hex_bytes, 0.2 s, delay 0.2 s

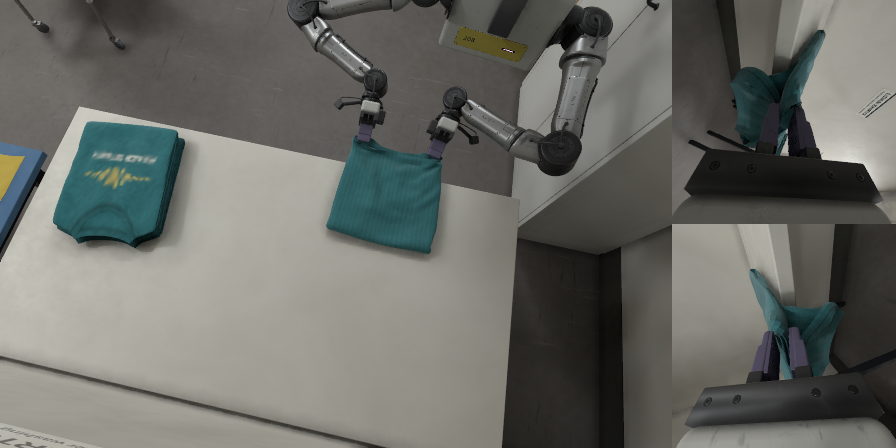R 124 1114 675, -21 30 -93, 5 95 30, 15. L 335 1113 625, -38 30 -87, -5 -95 -31, 15. Base. Camera 1138, 3 94 34, 100 -3 0

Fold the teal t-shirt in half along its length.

800800800800800800EE47FE7FB7FE8008008008D5800800800
